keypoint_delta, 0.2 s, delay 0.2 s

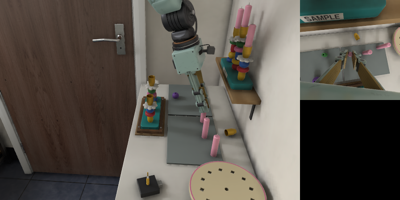R 199 506 746, 32 94 -12, -33 0 -94, 19. Base. Camera 599, 0 54 84, 100 1 0

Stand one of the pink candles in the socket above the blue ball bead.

R500507500497500495501500506 B500500500
